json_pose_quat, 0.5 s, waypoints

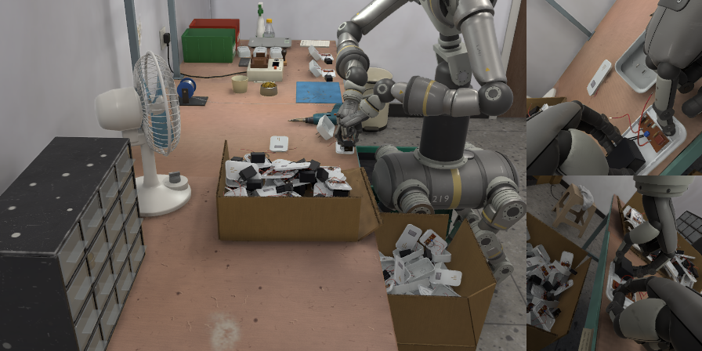R 418 158 753, 5 11 -99, 40 91 12, 0, tips 28 66 79, 24 92 102, 4 33 53, -8 32 50, -18 31 46. L 444 265 776, 5 13 -99, -99 15 -3, 22, tips 13 -21 105, 20 -55 106, 5 -55 105, -8 -35 47, -19 -35 43. Camera 791 1845 1533, -4 -88 -48, -100 5 -1
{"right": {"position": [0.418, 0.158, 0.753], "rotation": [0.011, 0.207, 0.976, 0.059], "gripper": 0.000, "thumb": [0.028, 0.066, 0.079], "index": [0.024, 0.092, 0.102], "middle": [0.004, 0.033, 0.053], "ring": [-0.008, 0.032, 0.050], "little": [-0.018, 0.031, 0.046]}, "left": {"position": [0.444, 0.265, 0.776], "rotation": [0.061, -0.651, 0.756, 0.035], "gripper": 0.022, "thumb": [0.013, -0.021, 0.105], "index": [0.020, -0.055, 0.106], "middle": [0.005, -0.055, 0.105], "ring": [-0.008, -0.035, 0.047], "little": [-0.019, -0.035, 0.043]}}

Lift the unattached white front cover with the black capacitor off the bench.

{"right": {"position": [0.418, 0.158, 0.751], "rotation": [0.011, 0.207, 0.976, 0.058], "thumb": [0.028, 0.065, 0.079], "ring": [-0.008, 0.031, 0.050], "little": [-0.018, 0.031, 0.047]}, "left": {"position": [0.443, 0.260, 0.775], "rotation": [0.061, -0.650, 0.757, 0.033], "gripper": 0.007, "thumb": [0.014, -0.037, 0.101], "index": [0.019, -0.047, 0.103], "middle": [0.005, -0.048, 0.103], "ring": [-0.008, -0.034, 0.048], "little": [-0.018, -0.035, 0.043]}}
